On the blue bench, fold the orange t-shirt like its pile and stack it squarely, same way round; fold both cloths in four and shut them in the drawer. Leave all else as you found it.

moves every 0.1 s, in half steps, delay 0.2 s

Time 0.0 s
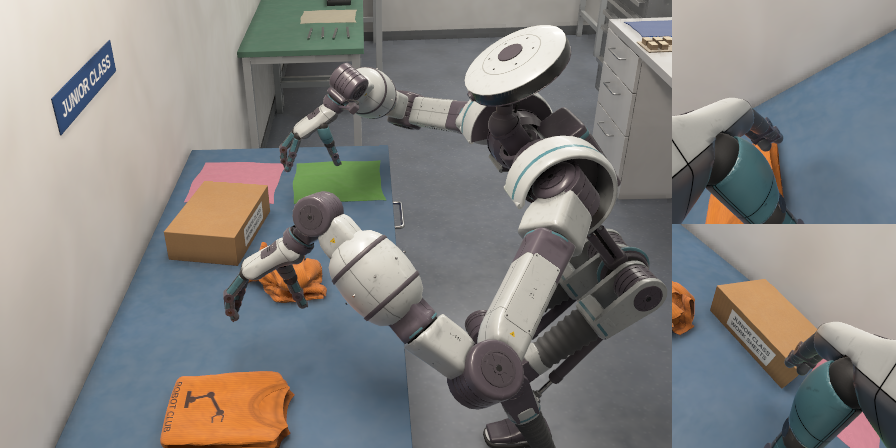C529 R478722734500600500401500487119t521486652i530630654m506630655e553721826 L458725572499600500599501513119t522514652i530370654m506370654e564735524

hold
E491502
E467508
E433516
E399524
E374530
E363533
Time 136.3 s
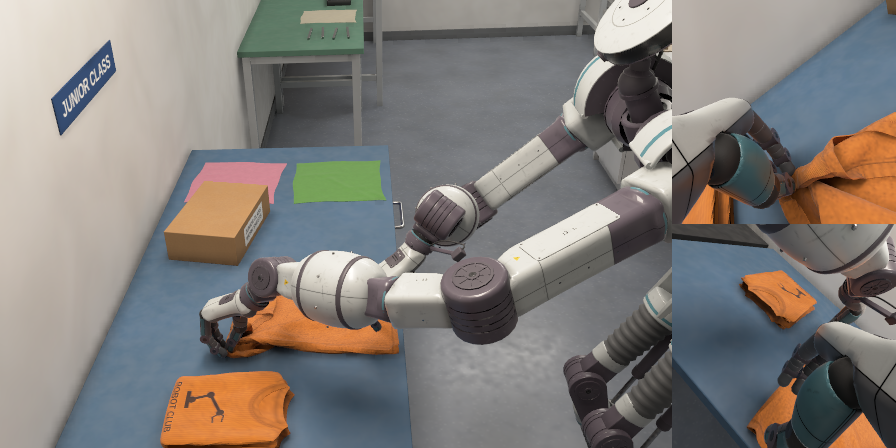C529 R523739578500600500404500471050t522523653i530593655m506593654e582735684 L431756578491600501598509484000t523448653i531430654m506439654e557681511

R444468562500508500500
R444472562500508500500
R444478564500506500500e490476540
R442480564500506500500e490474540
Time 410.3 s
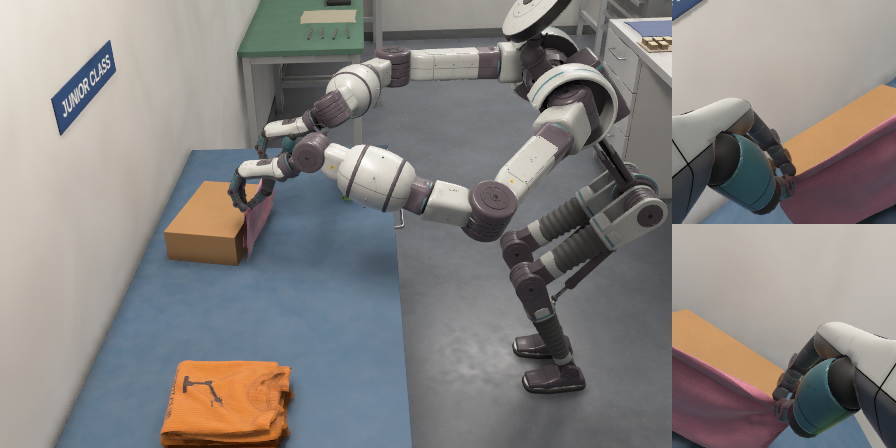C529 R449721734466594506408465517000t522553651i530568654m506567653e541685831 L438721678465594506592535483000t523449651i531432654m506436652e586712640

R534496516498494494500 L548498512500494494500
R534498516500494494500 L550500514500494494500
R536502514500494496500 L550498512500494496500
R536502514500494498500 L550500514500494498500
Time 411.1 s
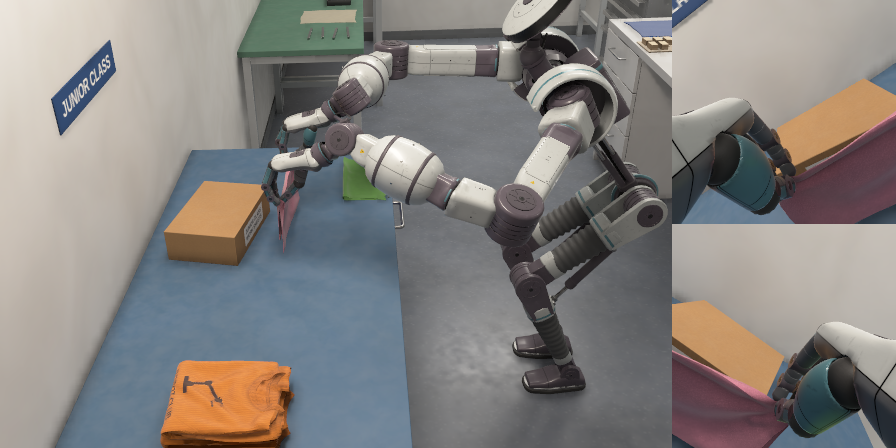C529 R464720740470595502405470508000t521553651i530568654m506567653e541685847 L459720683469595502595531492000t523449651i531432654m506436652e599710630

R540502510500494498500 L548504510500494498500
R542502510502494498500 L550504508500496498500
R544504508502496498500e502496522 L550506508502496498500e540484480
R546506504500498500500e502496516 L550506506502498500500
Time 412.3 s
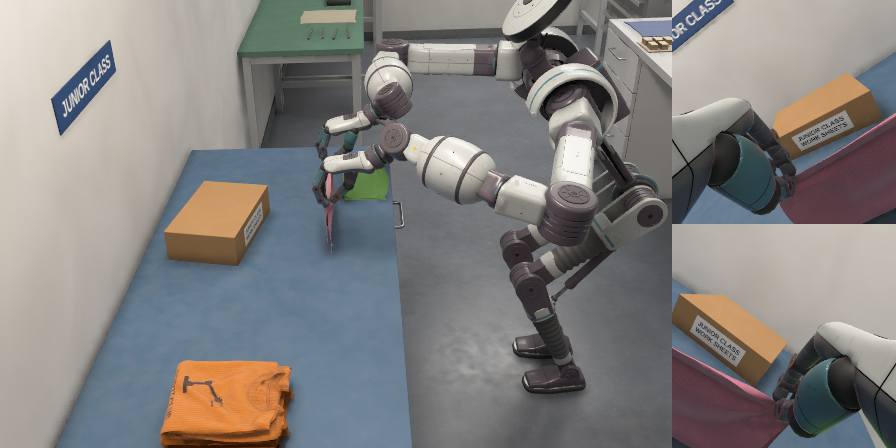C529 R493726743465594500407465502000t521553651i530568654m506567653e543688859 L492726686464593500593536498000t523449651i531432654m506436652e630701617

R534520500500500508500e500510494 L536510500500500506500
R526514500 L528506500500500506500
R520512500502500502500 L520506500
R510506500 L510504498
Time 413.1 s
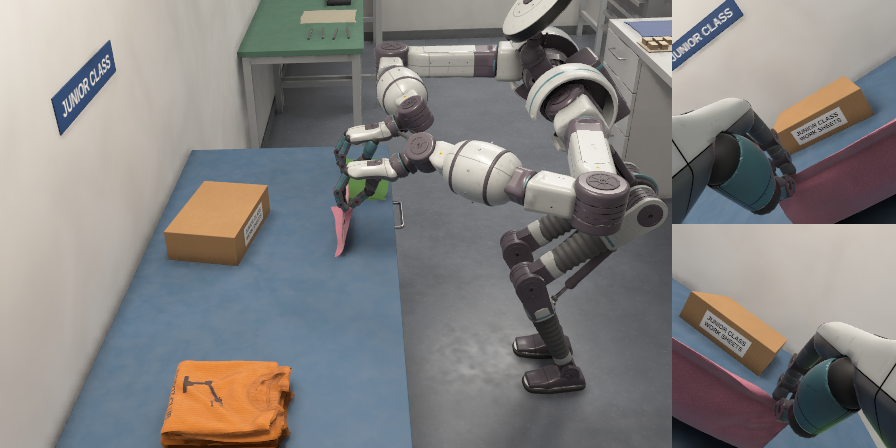C529 R503732743458591501409458502000t521553651i530568654m506567653e543691858 L502728686458591501591542498000t523449651i531432654m506436652e641695614

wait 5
R496502498 L498500498
R492504498 L496500498
R486506498 L492502496
R482508496 L490502496
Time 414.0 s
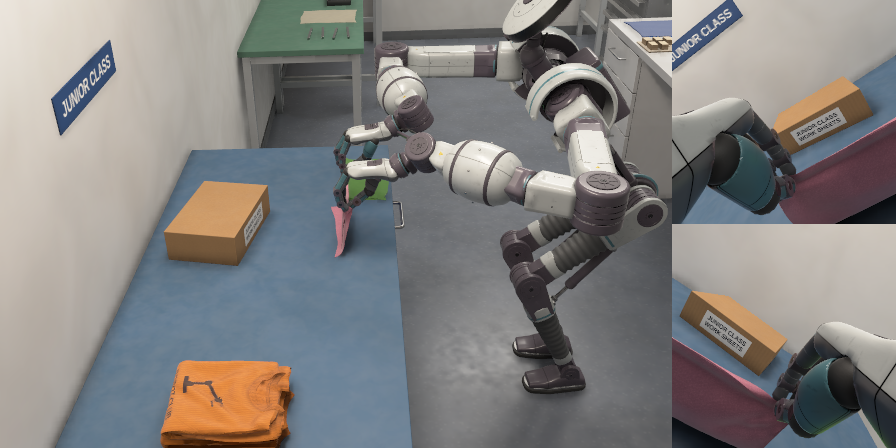C529 R503732743458591501409458502000t521553651i530568654m506567653e543691858 L502728686458591501591542497000t523449651i531432654m506436652e641695614

R480508496 L490502494
R480508496e500500496 L490502494
R482508496e498498498 L490502496
R486506498e500500498 L492502496
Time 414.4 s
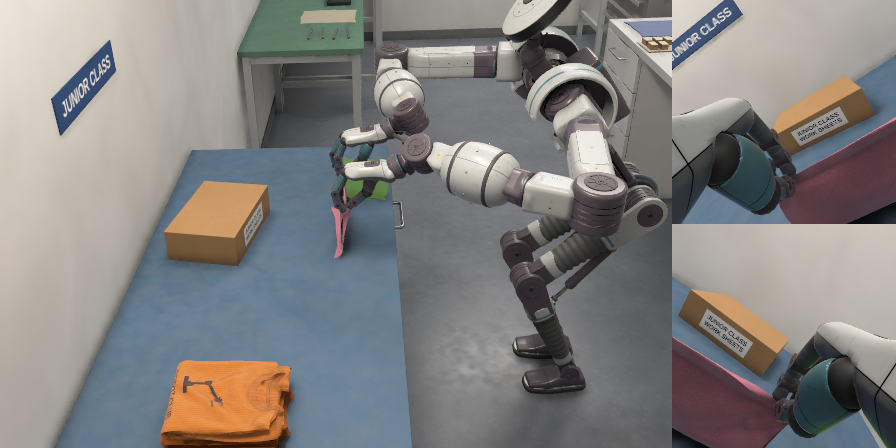C529 R499733742459591501409459501000t521553651i530568654m506567653e543692857 L500729685458591501591542497000t523449651i531432654m506436652e639696614

R490506498e500504498 L494502498
R490500498e500500498 L496498498
R496506500
hold
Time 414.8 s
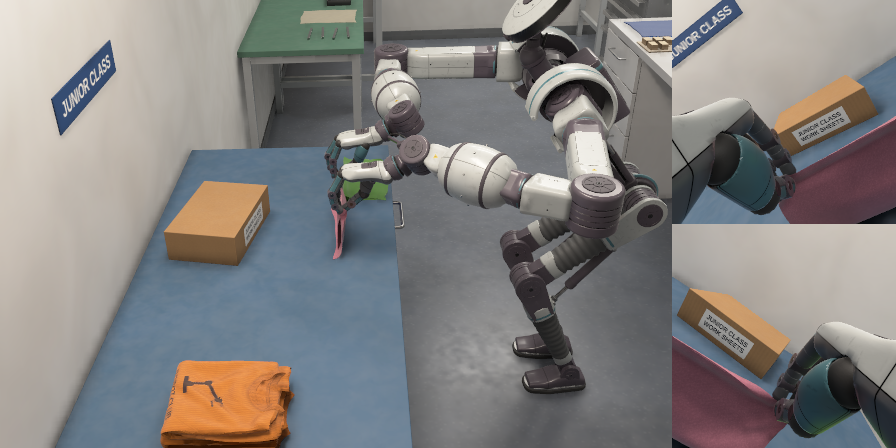C529 R496735741459591501409459502000t521553651i530568654m506567653e542692856 L498729684458591501591542497000t523449651i531432654m506436652e638697615

hold
hold
hold
hold
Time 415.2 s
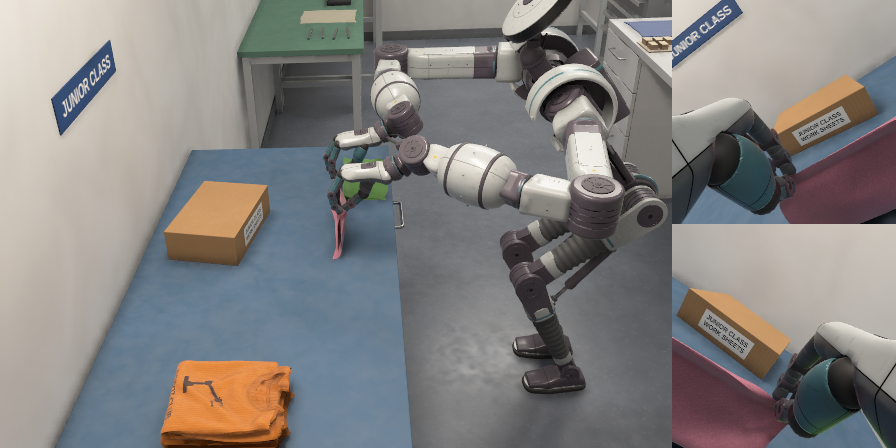C529 R495735741458591501409458502000t521553651i530568654m506567653e542692857 L498729684458591501591542497000t523449651i531432654m506436652e638697615

R500494500
R498488500 L498498500
R498484500 L496496500
R498486500 L496496500
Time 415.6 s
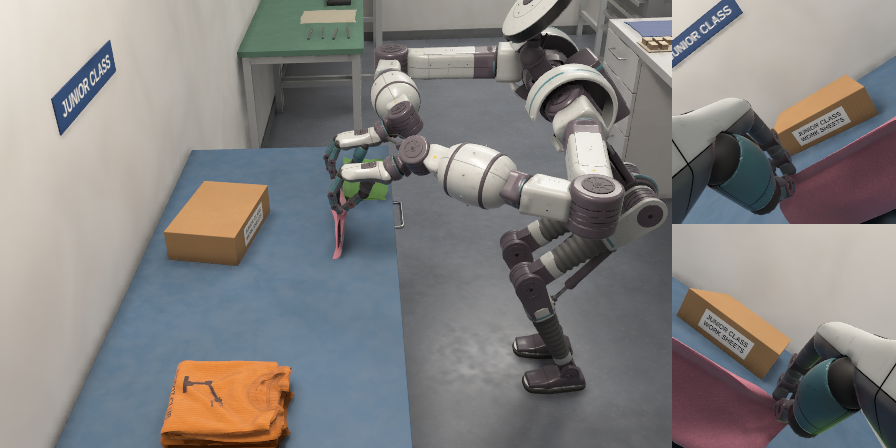C529 R496735741458591501409458502000t521553651i530568654m506567653e542692857 L498729684458591501591542497000t523449651i531432654m506436652e638697614

R498488500 L498496498
R498490500
L500498500
hold
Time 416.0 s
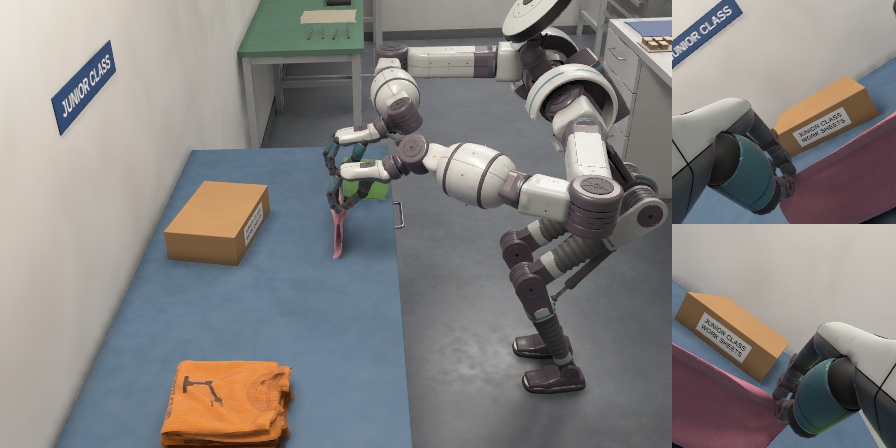C529 R495732741459591501409459502000t521553651i530568654m506567653e542691857 L497729684458591501591542497000t523449651i531432654m506436652e638697615

hold
hold
hold
hold
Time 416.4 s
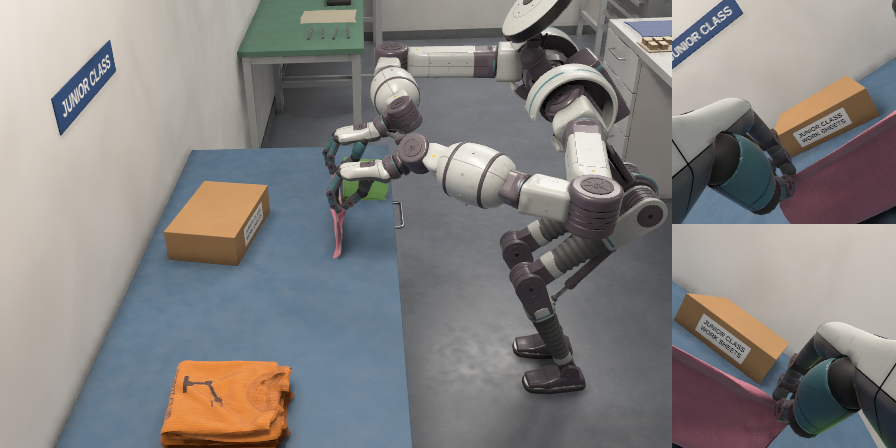C529 R495731741459591501409459502000t521553651i530568654m506567653e542691857 L497728684458591501591542497000t523449651i531432654m506436652e638697615

hold
hold
R500498500
hold
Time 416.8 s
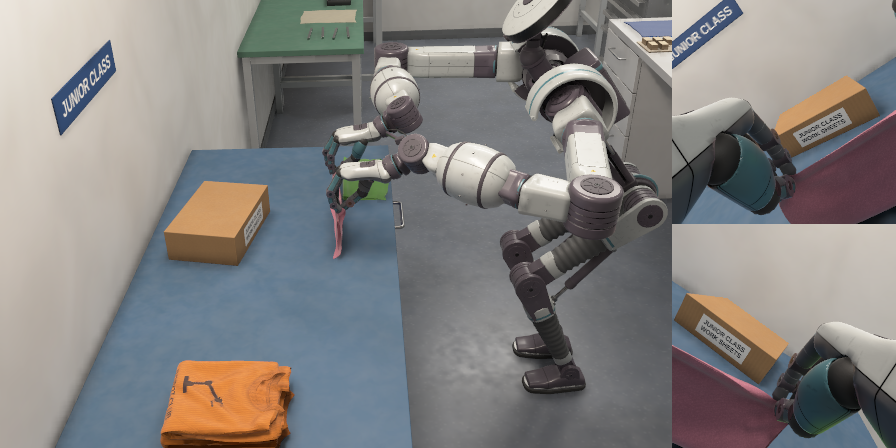C529 R495731741458591501409458502000t521553651i530568654m506567653e542691857 L497728684458591501591542497000t523449651i531432654m506436652e638697615

hold
hold
R496500502 L498500500
R492500502 L496500500
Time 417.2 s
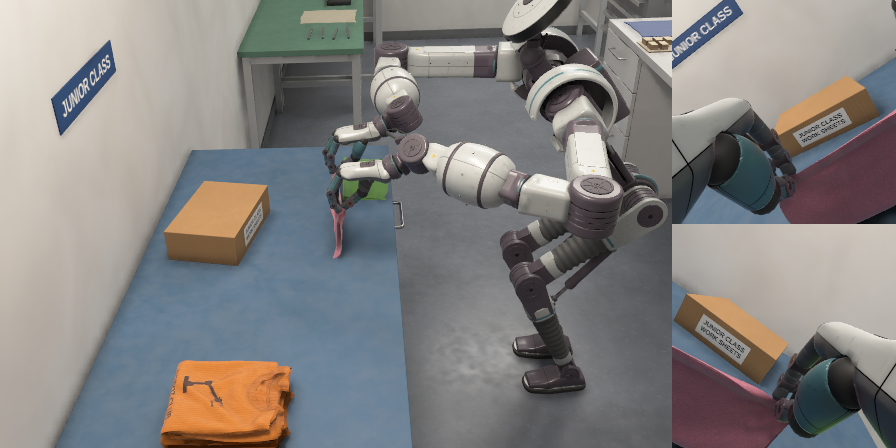C529 R495731741458591501409458502000t521553651i530568654m506567653e542691857 L497728684458591501591542497000t523449651i531432654m506436652e638697615

R484502500e500496500 L494502500
R482504500e500496500 L494502500
R482506500 L494504500
R484510502 L494504500
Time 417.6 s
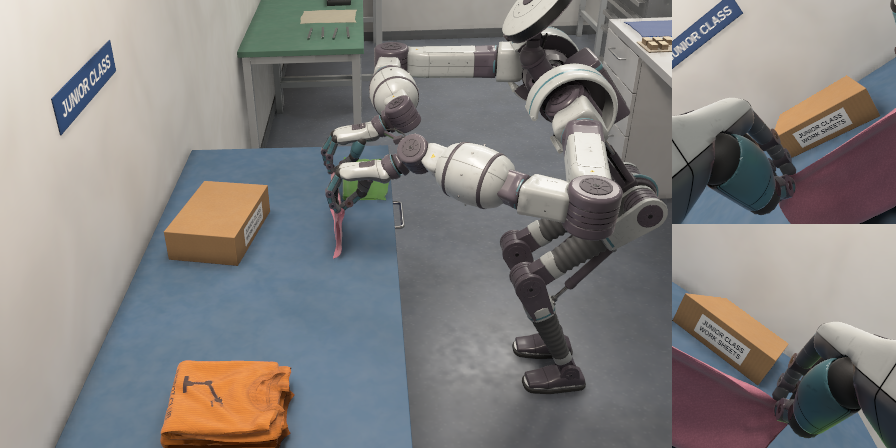C529 R493731742459591501409459501000t521553651i530568654m506567653e542690857 L497729684458591501591542497000t523449651i531432654m506436652e637698615

R490516500 L498506500
R496518500 L500506500
R504518500500500502500 L506506498500500502500
R512516502500500504500 L512506500500500504500
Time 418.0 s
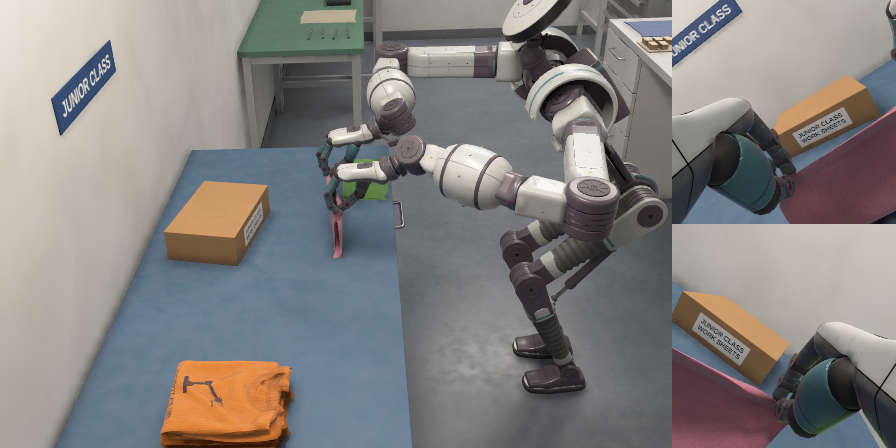C529 R490733742459591501409459501000t521553651i530568654m506567653e542691857 L495729684458591501591542497000t523449651i531432654m506436652e636698615

R518512502500500506500e500502500 L518506500500500504500
R520508502e500498498 L520506498500500504500
R520506500500500504500 L520506498500500504500
R520508500500500504500 L520508500500500504500
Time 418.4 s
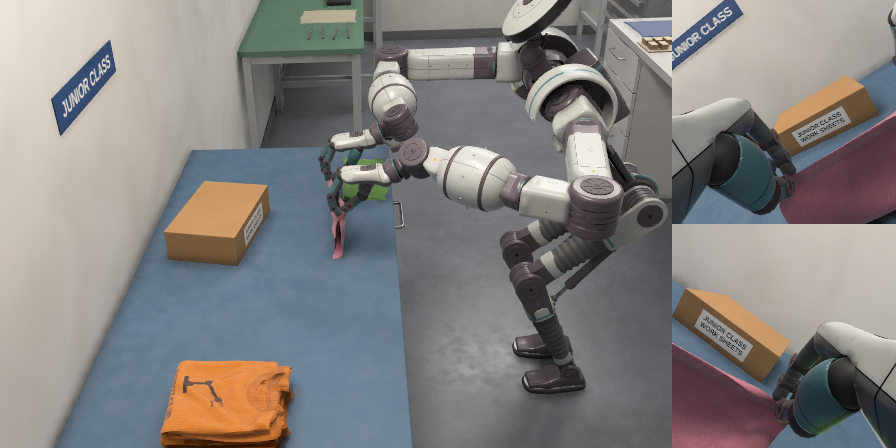C529 R493737742456590501410456501000t521553651i530568654m506567653e542693857 L498731684456590501590544497000t523449651i531432654m506436652e640696614

R518510500500502504500 L520508500500500504500
R516508500500502504500 L520510500
R514508500 L518508498500500502500
R512506500 L514506498
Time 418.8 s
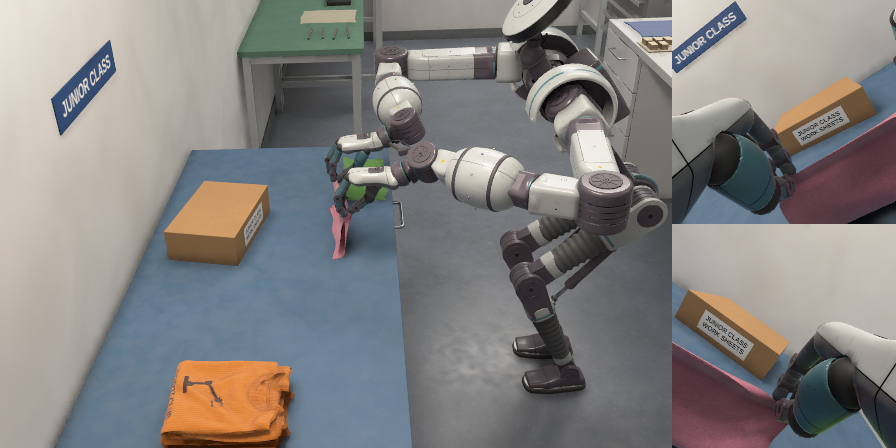C529 R496738742454589501411454502000t521553651i530568654m506567653e542694856 L502732684453588501588547497000t523449651i531432654m506436652e643694614

R510506502500500502500 L510506500500500502500
R506504502 L508504498
hold
R500500500 L502500498
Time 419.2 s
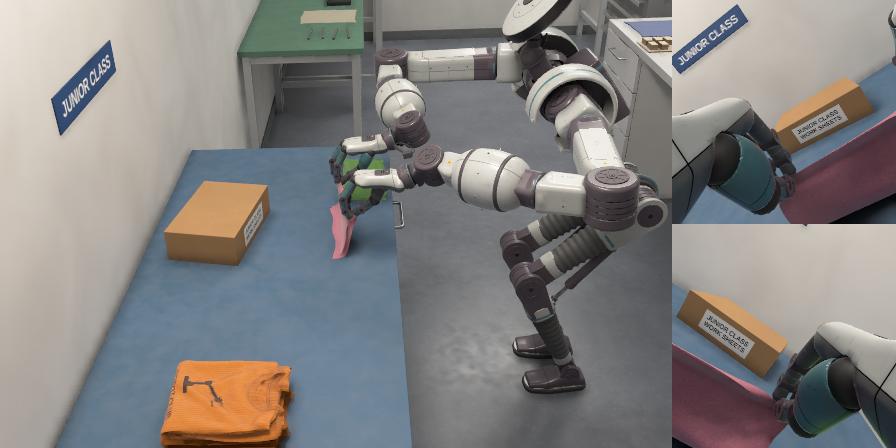C529 R499739741452588501412452502000t521552651i530568654m506567653e542696856 L505734684452588501588548497000t523449651i531432654m506436652e646691613

hold
hold
hold
R506504500502500502500 L504502498500498502500
R510506500e500498494 L512506498500500504500
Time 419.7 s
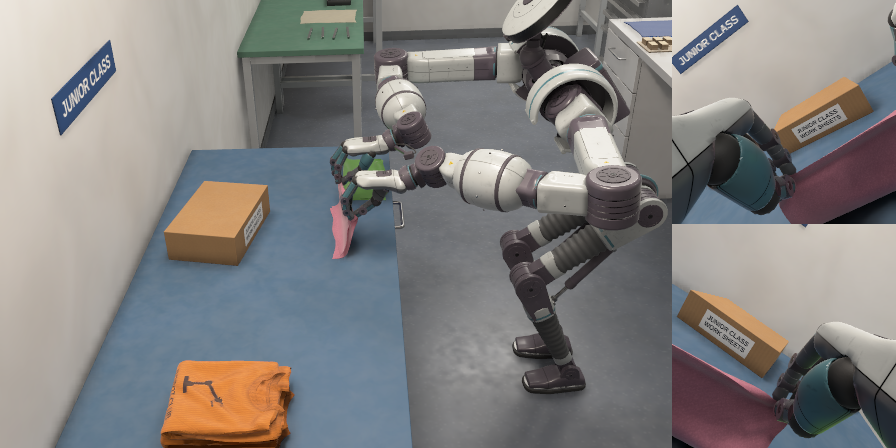C529 R499739741452588501412452502000t521553651i530568654m506567653e542696856 L505734684452588501587548497000t523449651i531432654m506436652e647691613

R516510500500500504500e500500496 L520512498500500506500
R522514502500500506500e500504496 L524516500500500506500
R524520502500500508500 L526522500500500506500
R522518500500500508500 L526522498500500506500
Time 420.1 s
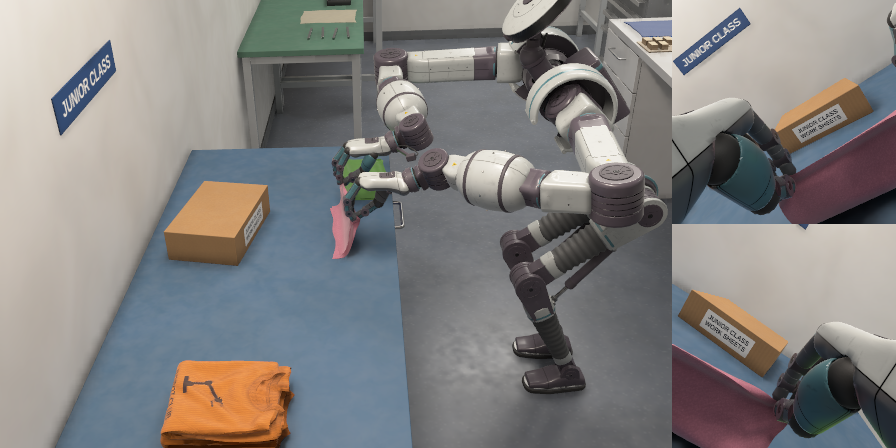C529 R501740741450587501413450502000t521552651i530568654m506567653e542696855 L507735684449586501586551498000t523449651i531432654m506436652e649688613

R520518500500500506500 L526522498500500508500
R520518500500500506500 L524522498500500508500
R518520500500500508500 L522524498500500506500
R518522500502500508500e500508486 L520526498500500506500
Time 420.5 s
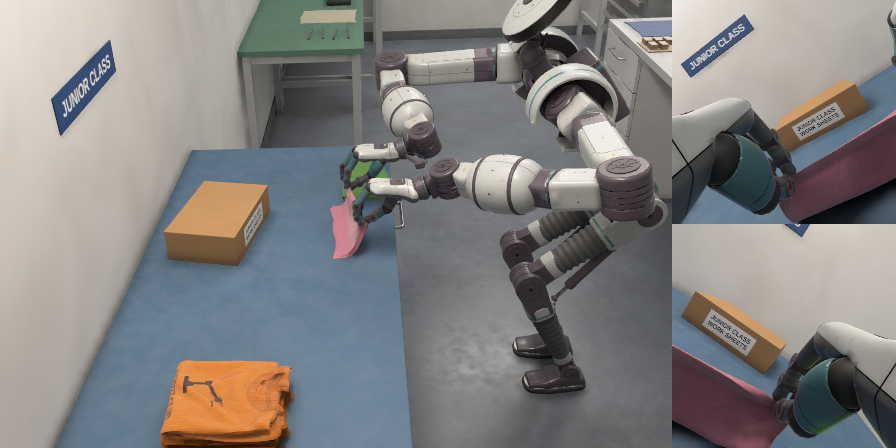C529 R506744741445584500416445502000t521552651i530568654m506567653e542699854 L513740684444583501583556498000t523449651i531432654m506436652e655684613

R518522502502500506500e500506488 L520526498500500506500
R516520502500502506500e500510488 L520528498500500506500
R516522502500502506500e500514490 L520528498500500506500
R516522500e500512490 L518528498500500506500
